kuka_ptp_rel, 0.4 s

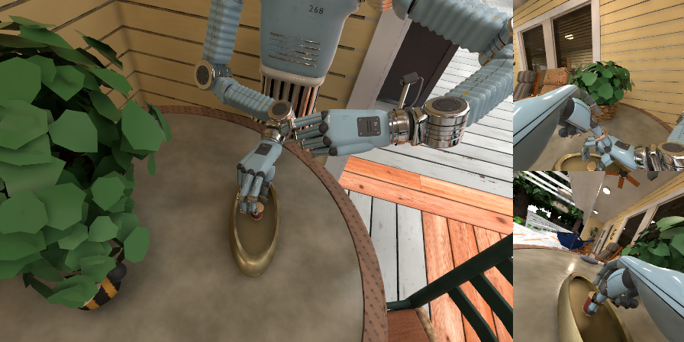R joints 25 13 -57 100 -43 -74 91, 520 39 780, 37 18 -91, 91 -25 33, 46, tips 16 58 127, 25 121 128, 6 121 127, -9 63 72, -21 61 62. L joints 48 77 -51 103 -26 44 137, 463 100 992, -40 -53 -75, -59 77 -23, 39, tips 17 -45 128, 16 -133 128, 7 -69 81, -10 -63 71, -21 -61 63. Torso joints 369. Camera 925 118 1372, -64 -15 -75, -30 95 7

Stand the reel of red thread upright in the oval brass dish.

R: PTP_REL {A1 1.13, A2 1.35, A3 1.84, A4 14.50, A5 4.04, A6 -9.90, A7 -10.17}
L: PTP_REL {A1 0.02, A2 -0.04, A3 -0.02, A4 -0.06, A5 -0.01, A6 0.03, A7 0.01}
L: GRIP(39.6)
